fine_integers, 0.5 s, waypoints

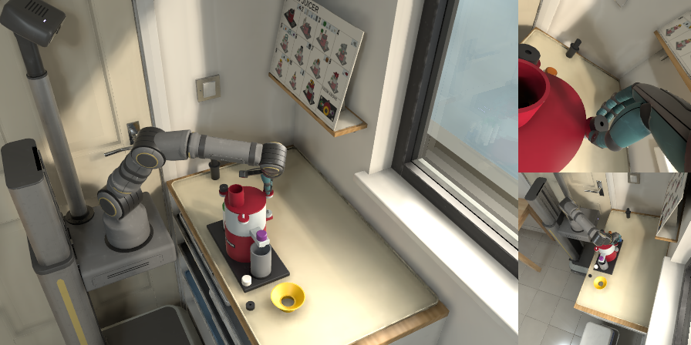R 448 -186 237, -1 0 -100, 46 89 0, 21, tips 11 22 104, 18 55 104, 4 57 104. Base. Camera -64 -1180 1177, 34 70 -62, 90 -44 0
44781,-18590,23660,-7441,-30462,-24,2124,1129,2201,10398,1782,5495,10421,367,5675,10449,0,0,0

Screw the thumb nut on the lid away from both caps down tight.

44759,-18434,23744,-22962,-21451,80,457,1378,3593,10081,1782,4795,10321,367,5275,10349,-8,12,1
